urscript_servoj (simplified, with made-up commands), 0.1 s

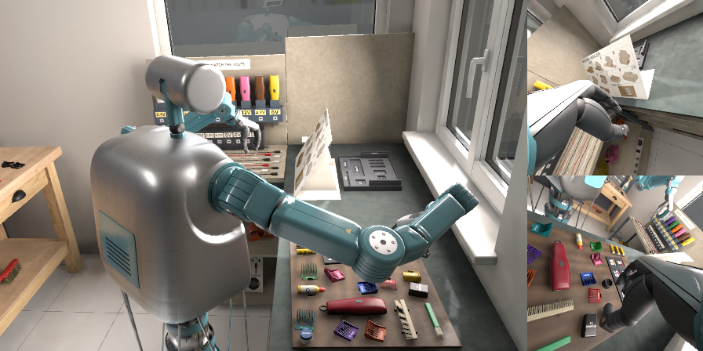R joints 47 65 -29 73 105 -96 -86, 439 -448 167, 1 0 -100, 5 100 0, 26, tips 15 16 110, 17 72 107, 6 44 73. L joints 64 47 -42 117 49 -97 48, 514 240 267, 0 0 -100, -100 0 0, 25, tips 15 -26 125, 21 -66 126, 4 -67 125. Torso joints 327. Base. Camera -486 -880 878, 62 65 -44, 71 -70 -5
right: servoj([0.8261, 1.1299, -0.5101, 1.2703, 1.8315, -1.6774, -1.5081])
right: rq_move(185)
right: set_thumb([0.015, 0.016, 0.110])
right: set_index([0.017, 0.072, 0.107])
right: set_middle([0.006, 0.044, 0.073])
left: servoj([1.1204, 0.8149, -0.7245, 2.0430, 0.8502, -1.6991, 0.8372])
left: rq_move(188)
left: set_thumb([0.015, -0.026, 0.125])
left: set_index([0.021, -0.066, 0.126])
left: set_middle([0.004, -0.067, 0.125])
set_torso([0.327])
set_base([0.000, 0.000, 0.0000])

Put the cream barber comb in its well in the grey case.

right: servoj([0.8168, 1.1131, -0.5649, 1.1672, 1.7787, -1.8471, -1.9057])
right: rq_move(187)
right: set_thumb([0.016, 0.018, 0.107])
right: set_index([0.016, 0.074, 0.107])
right: set_middle([0.006, 0.043, 0.075])
left: rq_move(202)
left: set_thumb([0.015, -0.030, 0.125])
left: set_index([0.021, -0.063, 0.126])
left: set_middle([0.004, -0.064, 0.125])
